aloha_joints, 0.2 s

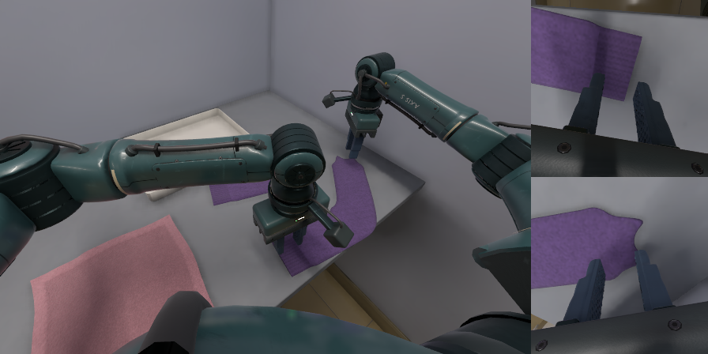R joints 64 51 -53 74 -110 103 -55, 521 -401 868, -5 0 -100, 94 -33 -4, 30. L joints 84 -7 -90 97 84 -90 113, 307 -130 875, 1 -3 -100, -16 99 -3, 30. Torso joints 333. Base. Head -17 45. Camera 107 -24 1264, 68 -21 -70, -30 -96 0
[1.469, -0.117, -1.565, 1.684, 1.459, -1.569, 1.964, 0.27, 1.115, 0.897, -0.923, 1.293, -1.912, 1.798, -0.961, 0.28, 0.333, 0.000, 0.000, 0.000, -0.301, 0.779]

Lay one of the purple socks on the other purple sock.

[1.444, -0.129, -1.591, 1.678, 1.432, -1.548, 1.973, 0.27, 1.097, 0.885, -0.924, 1.254, -1.919, 1.763, -0.944, 0.28, 0.333, 0.000, 0.000, 0.000, -0.302, 0.778]
